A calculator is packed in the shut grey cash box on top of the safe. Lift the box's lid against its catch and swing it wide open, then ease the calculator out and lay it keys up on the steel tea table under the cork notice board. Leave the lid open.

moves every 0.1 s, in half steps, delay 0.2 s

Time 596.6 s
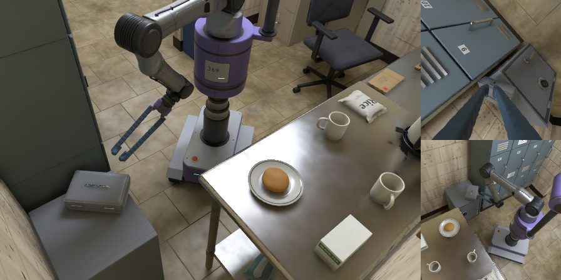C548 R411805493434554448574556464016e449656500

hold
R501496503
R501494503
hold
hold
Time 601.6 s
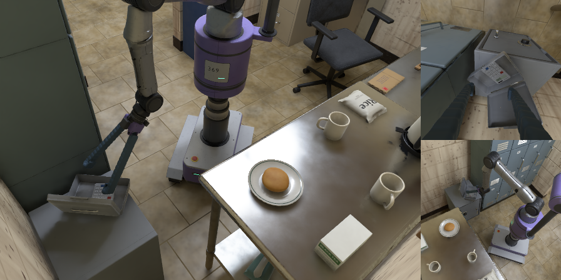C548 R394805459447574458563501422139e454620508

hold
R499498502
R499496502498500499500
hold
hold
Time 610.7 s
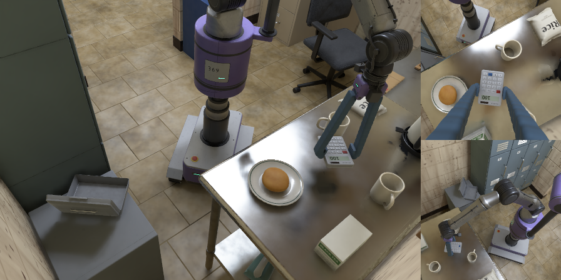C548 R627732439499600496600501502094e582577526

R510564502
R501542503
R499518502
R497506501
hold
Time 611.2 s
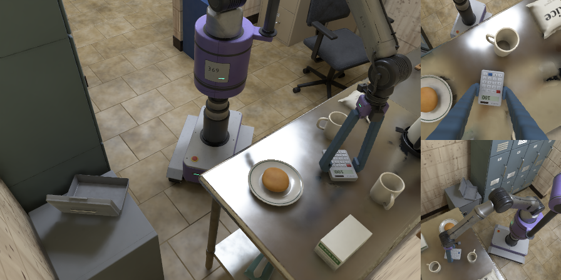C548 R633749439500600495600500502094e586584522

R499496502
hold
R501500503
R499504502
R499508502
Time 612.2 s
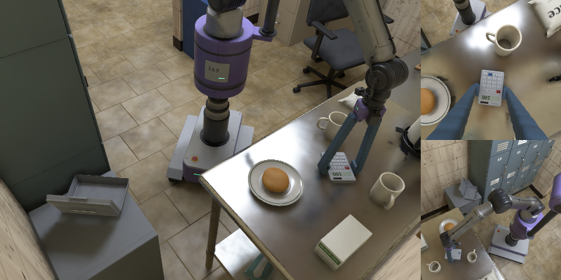C548 R633751439500600495600500502094e587585521

R502496501
hold
hold
R500496500498500499532
hold
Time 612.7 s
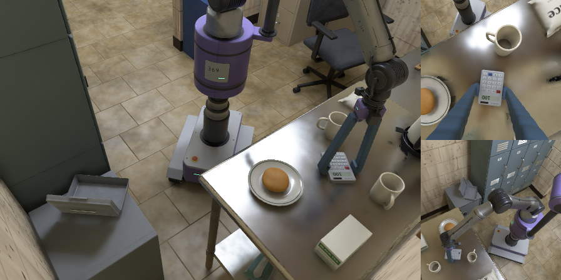C548 R633751439500600495600500502094e587585521

hold
R499498502
R499494502
R501480503
R501462503
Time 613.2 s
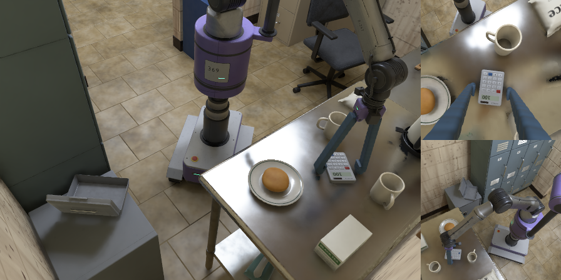C548 R633751439500600495600500502127e587585521

R499440502
R499424502
R499410502
R500412504
R500418504
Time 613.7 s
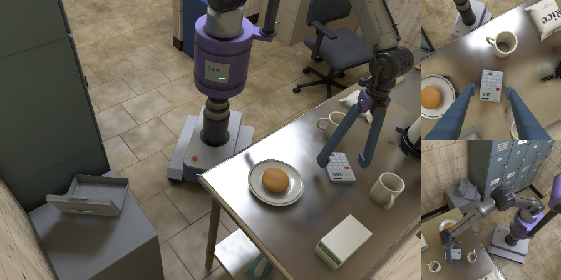C548 R633735439501600494600499502127e584577527

R501430503
R499448502
R499466502
hold
hold
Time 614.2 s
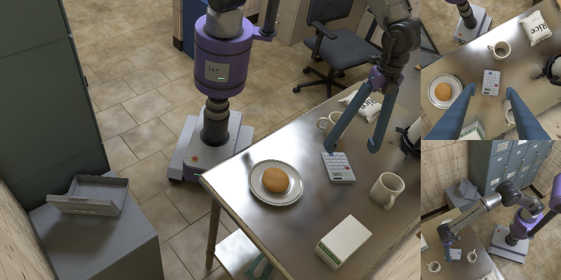C548 R633720440501600494600500502127e581572531

R502498501
hold
hold
hold
hold
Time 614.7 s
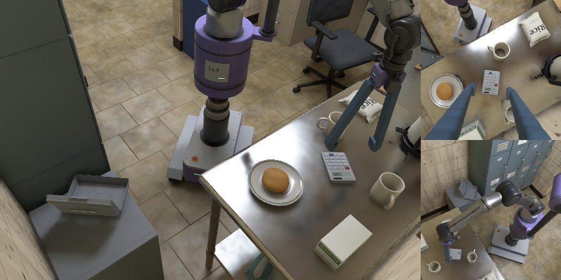C548 R633719440500600495600500502127e581572531

hold
hold
hold
hold
hold
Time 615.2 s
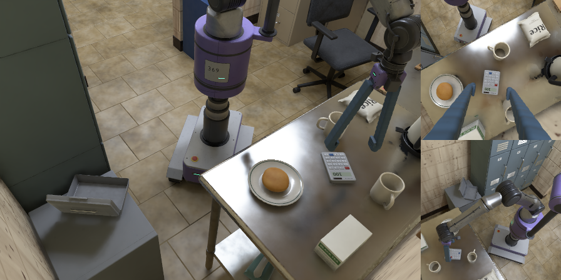C548 R633719440500600495600500502127e581572531

hold
hold
hold
hold
hold
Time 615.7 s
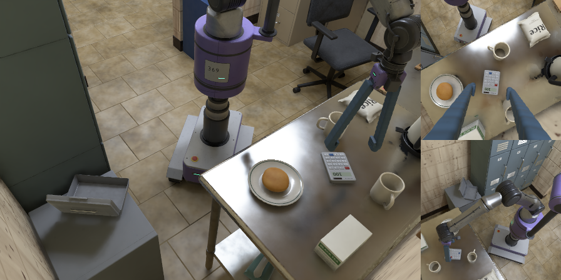C548 R633719440500600495600500502127e581572531

done
